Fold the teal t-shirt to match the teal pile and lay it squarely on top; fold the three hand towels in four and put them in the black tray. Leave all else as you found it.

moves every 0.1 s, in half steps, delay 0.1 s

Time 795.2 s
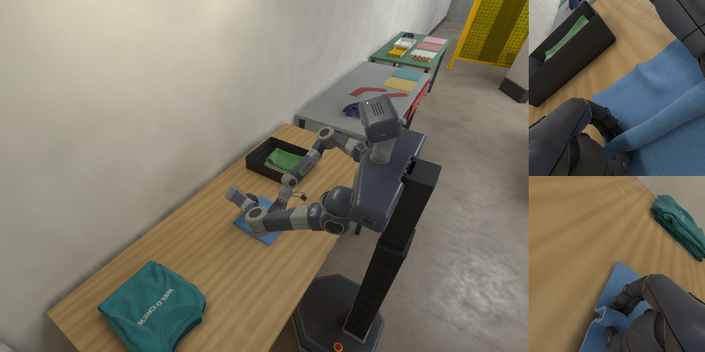C540 R520792501499600499444499417013t517538621i523566624m506566623r490540562l479539556e584705570 L484792526501600501444501417016t516464621i523433624m506433623r491460562l479460556e498717440

Rt499501500i500496500m500497500l500500498 Lt500492498i500508498m500505499r500500497l500499498
Rt500502500i500496500m500497500r500501497l500500498 Li499508498m500506499l500500498
Rt500505499i500494499m500496499l500501498 Lt501490498r499499498l500500498
Rt500510497i499492498m500493498l500501498 Lt501488496i499509498m499506498l500500498
Rt500511496i499492498m500493498r500501499 Lt501487496i499510498m499506498r500499499l500499498
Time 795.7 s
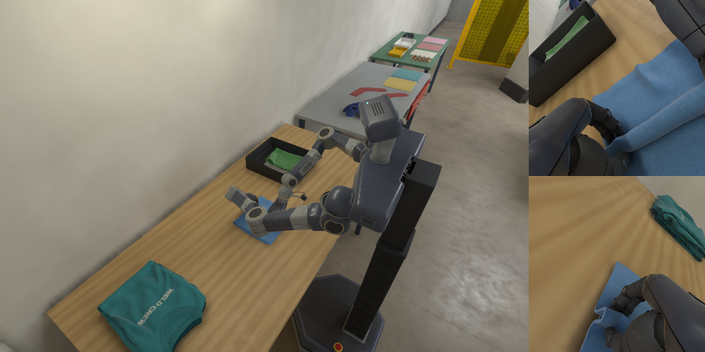C540 R520792501499600499444499417011t516538622i523563625m506564624r490541558l479540553e584705570 L484792526501600501444501417013t516464622i523435624m506437623r490460558l479459553e498717440

Rt501512496i499492498m500493498r500501499l500501499 Lm500506498r500499499
Rl500501499 Lt501487495m500506498
Rt501512496i499492498m499494498r499501499 Lt501488496i499508498m500506499r500499499
Rt501513495m499493498 Lt501488496i499509498r500499499
Ri499491497r500501499 Lt501487495m500506498r500498499
Rm500493498 Lt501486495i499510498m500507498
Rt501514495i499491497 Li499510497
Rm500493497
Ri499491497 Lt501485494m499507497
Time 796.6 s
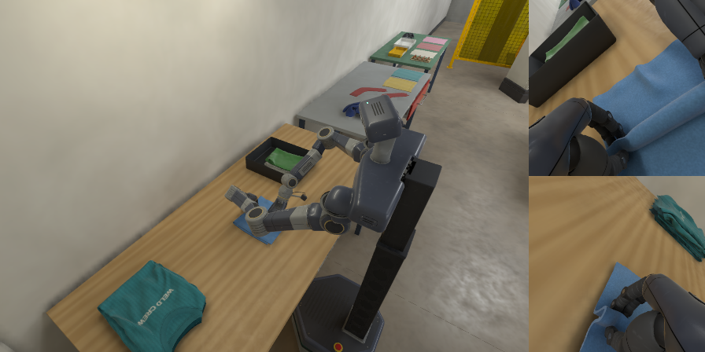C540 R520792501499600499444499417006t517539622i523561625m506561624r490543556l478542551e584705570 L484792526501600501444501417006t516461622i523439625m506440624r490457556l478458551e498717440

Ri499490497m500492497 Li499510497
L501502496
hold
Rt501515494
Lm500508497
hold
R503498500 L501500496t501484494
R503496500 L500496497
R501494498 L500494497
R501490498 L501490498i498510497
R501486498 L502486497e494486501
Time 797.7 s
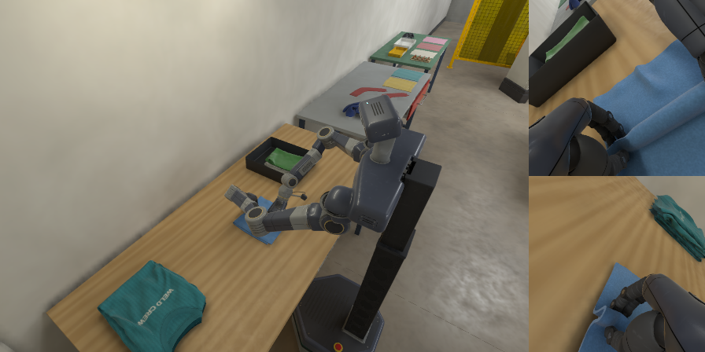C540 R520792501500600499444499417006t517539622i524560625m507560624r490543556l478542551e584705571 L484792526501600501444501417006t516461623i524440625m507441624r490457556l478458551e498717440

R503480500 L502480497
R503470500 L501470498
R501462498 L503460500i498510496m499508497
R501456498 L503454500
R504454498 L503454500
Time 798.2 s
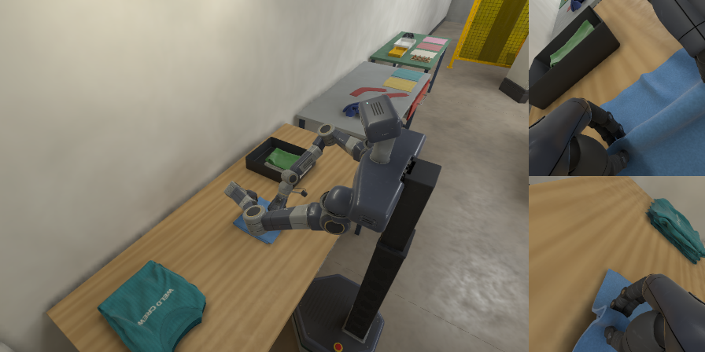C540 R520785502499600499444499417006t517539622i524560625m507560624r490543556l478542551e584700572 L484785526500600501444501417005t516461623i523440625m506441624r490457556l478458551e495713438

R504472498 L501470498
R501490498
hold
hold
hold
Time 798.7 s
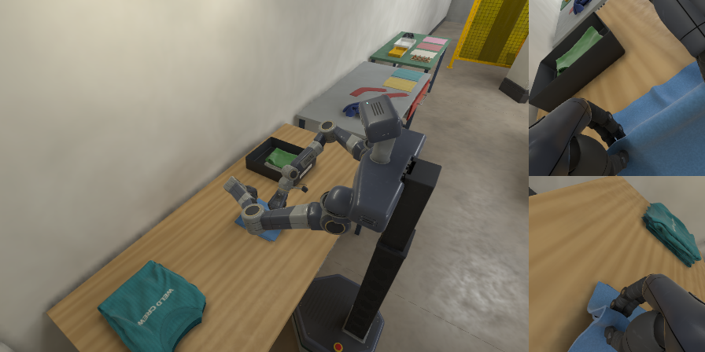C540 R520779502499600499444499417006t517539622i524560625m507560624r490543556l478542551e585697573 L484779526500600501444501417005t516461623i523440625m506441624r490457556l478458551e494710436

hold
L504498498
hold
hold
hold
R503478500e499480502 L503478500
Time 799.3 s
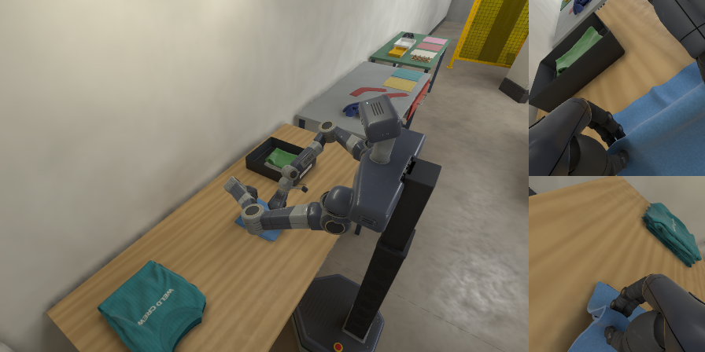C540 R520779501500600499444499417006t517539622i524560625m507560624r490543556l478542551e585697573 L484779526501600501444501417005t516461623i523440625m506441624r490457556l478458551e494710436

R503456500 L503458500e494472495
R502444497 L502444497
R502440497501500498500 L502438497
R502436497m499492497 L501434498
R501432498 L498430499
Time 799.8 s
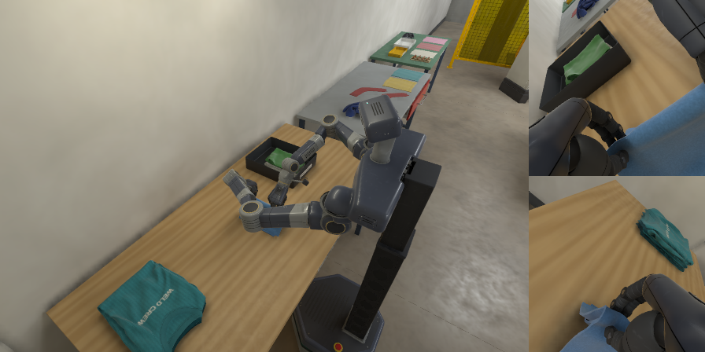C540 R520766501500600500444500417006t517539622i524560625m507560624r490543556l478542551e586689574 L484766526500600501444501417005t516461623i523440625m506441624r490457556l478458551e492704434

R500430497e506460499 L500430497e494460501
R498428496i498490497 L498428496499500502500
R496428492 L493428492
R490428490 L489428492
R482432487t501516494e490468487 L483430490e500466503
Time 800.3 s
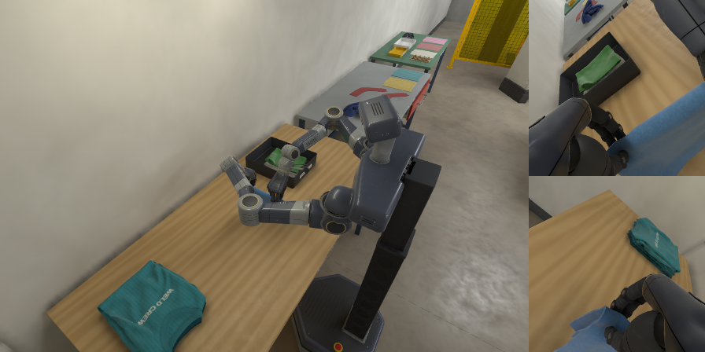C540 R519746500500600499444499417006t516539622i523560625m506560624r490543556l478542551e588678574 L482746525500600500444500417005t516461623i523440625m506441624r490457556l478458551e491693432

R479436484e490478490 L478434486e500466503
R478438483e480476483 L478440483e505470504
R478442483 L478444483
R478450483 L478448486
R484460485 L481458486
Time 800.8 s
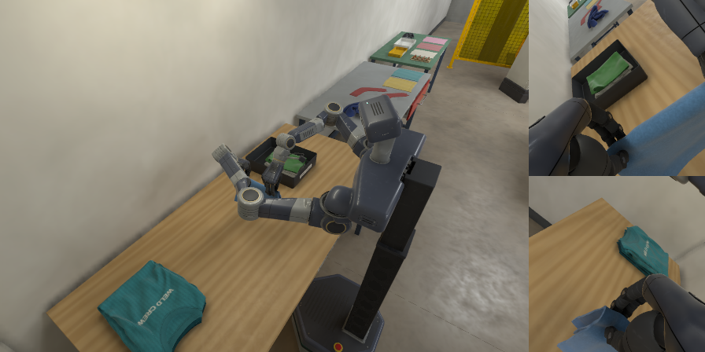C540 R512729496500600499444500417006t516539623i523560625m506560624r490543556l478542551e584670570 L476730521500600500444500417005t516461623i523440625m506441624r490457556l478458551e491684431

R492476491 L490476493
R498492499 L500492497
R503498500
hold
hold
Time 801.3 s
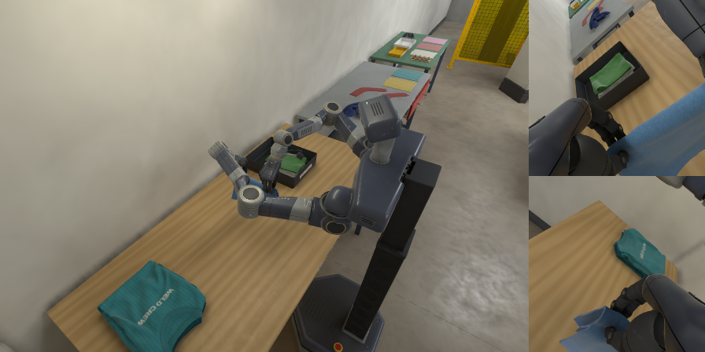C540 R510725495500600499444500417006t516539623i523560625m506560624r490543556l478542551e582669567 L474725519500600500444500417005t516461623i523440625m506441624r490457556l478458551e491682432

R503500500502500501500
hold
B501498500
B503492500
B505483500
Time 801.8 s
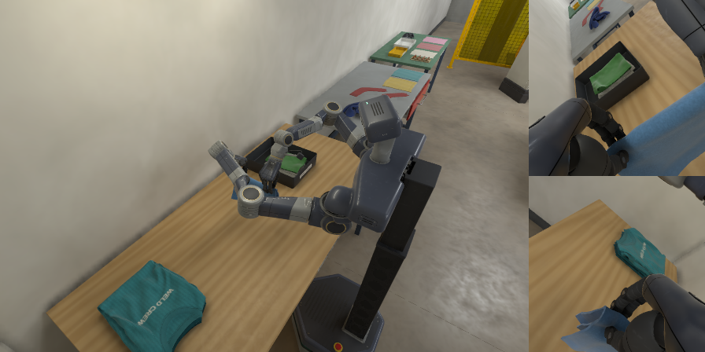C540 R510725495500600500444500417006t516539623i523560625m506560624r490543556l478542551e582669568 L474725520500600500444500417005t516461623i523440625m506441624r490457556l478458551e491682432

B507474500
R507498508 B510466500
L505498506 B512459500
B514452500
B516446500
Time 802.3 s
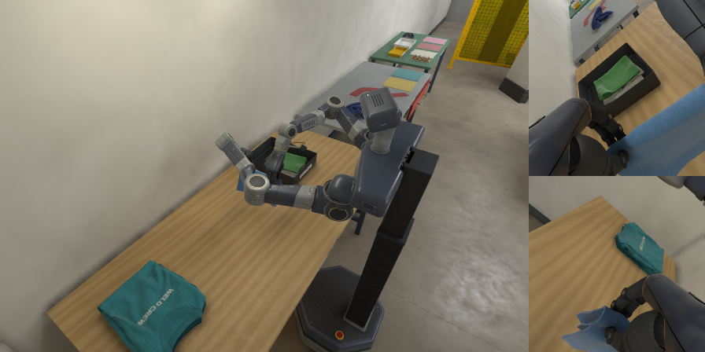C540 R515725511500600500444500417006t516539623i523560625m506560624r490543556l478542551e587669583 L479725535500600500444500417005t516461623i523440625m506441624r490457556l478458551e496682448

B518442500
B518439500
B519437500
B519435500
B519435500
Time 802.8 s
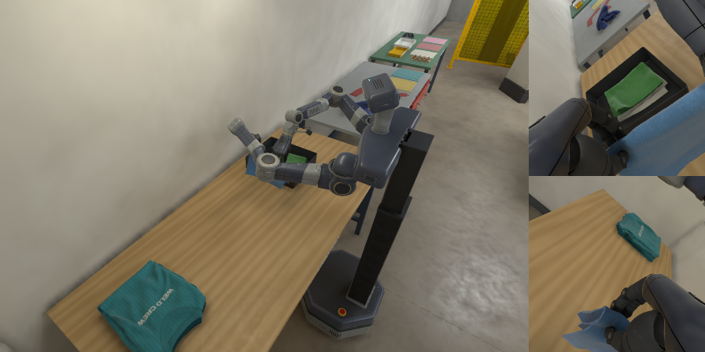C540 R525725543500600500444500417006t516539623i523560625m506560624r490543556l478542551e597669616 L488725568500600500444500417005t516461623i523440625m506441624r490457556l478458551e506682480

B518437500
B518440500
B517444500
B515449500
B513455500
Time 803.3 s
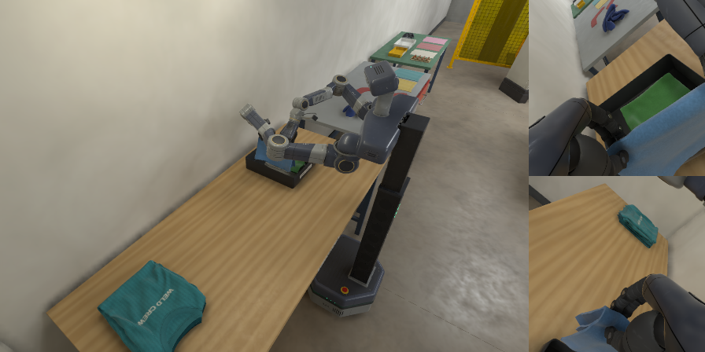C540 R537725581500600500444500417006t516539623i523560625m506560624r490543556l478542551e608668650 L500725605500600500444500417005t516461623i523440625m506441624r490457556l478458551e517682514

B512461500
B510469500
B507477500
B504486500
hold
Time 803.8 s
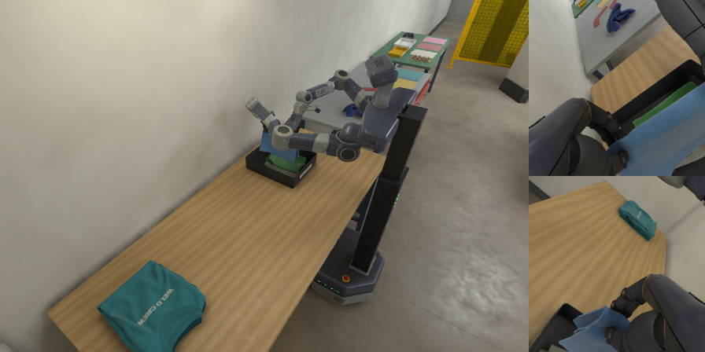C540 R542725599500600500444500417006t516539623i523560625m506560624r490543556l478542551e614668670 L506725623500600500444499417005t516461623i523440625m506441624r490457556l478458551e523682534

hold
hold
hold
hold
hold
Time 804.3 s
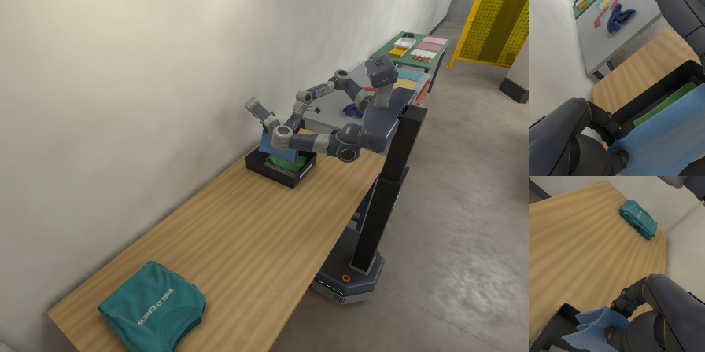C540 R542725598500600500444500417006t516539623i523560625m506560624r490543556l478542551e614668671 L506725622500600500444500417005t516461623i523440625m506441624r490457556l478458551e523682535

hold
hold
hold
hold
hold
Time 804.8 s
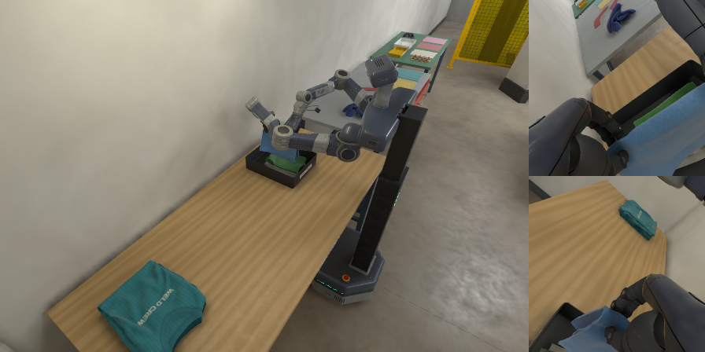C540 R542725598500600500444500417006t516539623i523560625m506560624r490543556l478542551e614668671 L506725623500600500444500417005t516461623i523440625m506441624r490457556l478458551e523682535

hold
hold
hold
hold
hold
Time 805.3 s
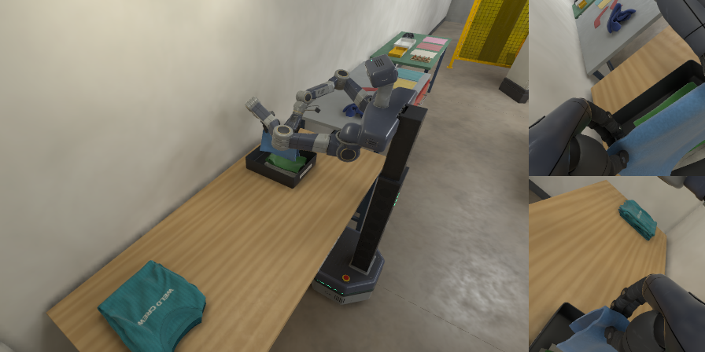C540 R542725598500600500444500417006t516539623i523560625m506560624r490543556l478542551e614668671 L506725623500600500444500417005t516461623i523440625m506441624r490457556l478458551e523682535

hold
hold
hold
hold
hold
